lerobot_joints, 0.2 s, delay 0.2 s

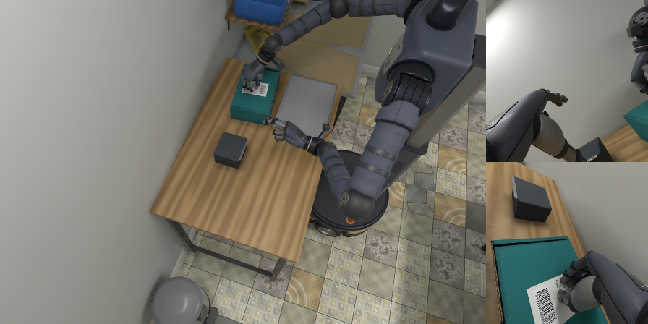R joints 64 15 -85 67 64 -45 6, 603 26 99, -4 -3 -100, 65 76 -5, 11, tips 15 33 124, 21 58 125, 4 59 125, -12 61 122, -27 63 109. L joints 5 64 -68 120 100 73 -58, 427 260 182, 87 0 -50, -50 -1 -87, 96, tips 15 12 123, 24 -106 124, 6 -106 125, -10 -40 66, -21 -39 60. Torso joints 830. Base. Camera 258 923 1217, 19 -42 -89, -92 -39 -1
{"right_j1.pos": 63.6, "right_j2.pos": 14.6, "right_j3.pos": -85.0, "right_j4.pos": 67.1, "right_j5.pos": 63.8, "right_j6.pos": -44.5, "right_j7.pos": 6.1, "right_grip.pos": 11, "right_thumb_x.pos": 15.3, "right_thumb_y.pos": 33.1, "right_thumb_z.pos": 124.3, "right_index_x.pos": 21.0, "right_index_y.pos": 58.3, "right_index_z.pos": 125.2, "right_middle_x.pos": 4.2, "right_middle_y.pos": 59.3, "right_middle_z.pos": 125.1, "right_ring_x.pos": -12.2, "right_ring_y.pos": 60.9, "right_ring_z.pos": 121.6, "right_little_x.pos": -27.1, "right_little_y.pos": 63.2, "right_little_z.pos": 109.2, "left_j1.pos": 4.8, "left_j2.pos": 63.7, "left_j3.pos": -68.2, "left_j4.pos": 120.2, "left_j5.pos": 99.7, "left_j6.pos": 72.8, "left_j7.pos": -57.5, "left_grip.pos": 100, "left_thumb_x.pos": 14.9, "left_thumb_y.pos": 12.1, "left_thumb_z.pos": 123.1, "left_index_x.pos": 24.0, "left_index_y.pos": -106.3, "left_index_z.pos": 124.1, "left_middle_x.pos": 6.2, "left_middle_y.pos": -106.2, "left_middle_z.pos": 125.0, "left_ring_x.pos": -10.2, "left_ring_y.pos": -40.4, "left_ring_z.pos": 66.0, "left_little_x.pos": -21.3, "left_little_y.pos": -38.9, "left_little_z.pos": 59.9, "t1.pos": 830.0, "forward.pos": 0.0, "left.pos": 0.0, "turn_left.pos": 0.0}

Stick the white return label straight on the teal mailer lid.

{"right_j1.pos": 64.0, "right_j2.pos": 10.2, "right_j3.pos": -83.5, "right_j4.pos": 56.9, "right_j5.pos": 68.7, "right_j6.pos": -44.0, "right_j7.pos": -2.0, "right_grip.pos": 20, "right_thumb_x.pos": 15.2, "right_thumb_y.pos": 33.3, "right_thumb_z.pos": 124.3, "right_index_x.pos": 21.1, "right_index_y.pos": 68.8, "right_index_z.pos": 127.5, "right_middle_x.pos": 3.2, "right_middle_y.pos": 66.3, "right_middle_z.pos": 127.1, "right_ring_x.pos": -12.3, "right_ring_y.pos": 60.9, "right_ring_z.pos": 121.7, "right_little_x.pos": -27.1, "right_little_y.pos": 63.8, "right_little_z.pos": 109.2, "left_j1.pos": 5.0, "left_j2.pos": 63.6, "left_j3.pos": -68.1, "left_j4.pos": 120.0, "left_j5.pos": 100.0, "left_j6.pos": 72.5, "left_j7.pos": -57.5, "left_grip.pos": 100, "left_thumb_x.pos": 14.9, "left_thumb_y.pos": 12.1, "left_thumb_z.pos": 123.2, "left_index_x.pos": 23.7, "left_index_y.pos": -105.8, "left_index_z.pos": 123.6, "left_middle_x.pos": 5.9, "left_middle_y.pos": -106.1, "left_middle_z.pos": 124.8, "left_ring_x.pos": -10.3, "left_ring_y.pos": -40.6, "left_ring_z.pos": 65.2, "left_little_x.pos": -20.9, "left_little_y.pos": -38.8, "left_little_z.pos": 59.9, "t1.pos": 829.5, "forward.pos": 0.0, "left.pos": 0.0, "turn_left.pos": 0.0}
